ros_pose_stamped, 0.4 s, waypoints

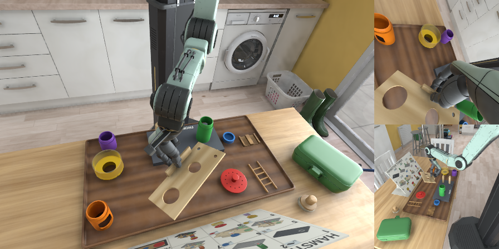R 404 -396 111, 44 23 -87, -88 -9 -47, 3, tips 20 44 149, 31 65 150, 8 66 150, -13 51 67. Base. Camera 668 -625 659, -49 48 -73, 63 77 9
pose: {position: {x: 0.4036, y: -0.3961, z: 0.1110}, orientation: {x: -0.734, y: 0.630, z: -0.092, w: 0.238}}
gripper: {position: 0.0028}
thumb: {thumb_x: 0.0196, thumb_y: 0.0439, thumb_z: 0.1485}
index: {index_x: 0.0312, index_y: 0.0655, index_z: 0.1502}
middle: {middle_x: 0.0080, middle_y: 0.0661, middle_z: 0.1497}
ring: {ring_x: -0.0135, ring_y: 0.0507, ring_z: 0.0674}
base: {forward: 0.0000, left: 0.0000, turn_left: 0.000}

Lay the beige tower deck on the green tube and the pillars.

pose: {position: {x: 0.3996, y: -0.3854, z: 0.1383}, orientation: {x: -0.855, y: 0.407, z: -0.087, w: 0.311}}
gripper: {position: 0.0000}
thumb: {thumb_x: 0.0216, thumb_y: 0.0640, thumb_z: 0.1413}
index: {index_x: 0.0287, index_y: 0.0556, index_z: 0.1462}
middle: {middle_x: 0.0072, middle_y: 0.0575, middle_z: 0.1454}
ring: {ring_x: -0.0134, ring_y: 0.0503, ring_z: 0.0680}
